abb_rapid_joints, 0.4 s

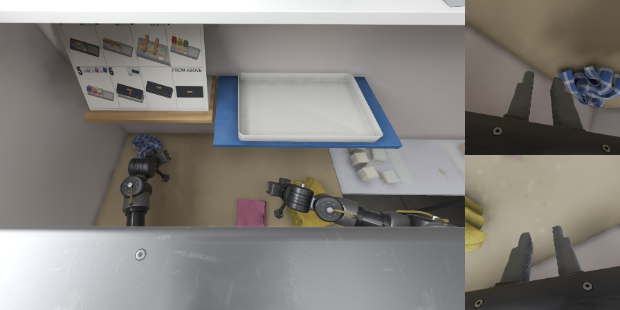R joints 15 42 -70 116 2 -61 84, 387 -173 890, 52 19 -83, 7 96 26, 26. L joints -1 1 14 96 -15 -52 26, 536 327 887, 67 1 -74, -30 92 -26, 22. Torso joints 941. Base. Head 0 60. Camera 117 0 1620, 50 0 -87, 0 -100 0
T_ROB_R: MoveAbsJ [14.7,41.6,-70.4,116.1,1.9,-61.3,84.4], vmax, fine, tool0;
T_ROB_R: g_MoveTo 25.6;
T_ROB_L: MoveAbsJ [-1.2,0.6,13.6,95.7,-14.9,-52.2,25.9], vmax, fine, tool0;
T_ROB_L: g_MoveTo 21.9;
Set_torso [941.4];
Set_base [0.0,0.0,0.0];
Set_head [0.1,60.0];

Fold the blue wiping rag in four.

T_ROB_R: MoveAbsJ [14.7,41.6,-70.4,116.0,1.8,-61.3,84.4], vmax, fine, tool0;
T_ROB_L: MoveAbsJ [-0.4,-2.5,22.9,92.5,-19.1,-48.1,36.0], vmax, fine, tool0;
Set_base [0.1,0.0,0.0];
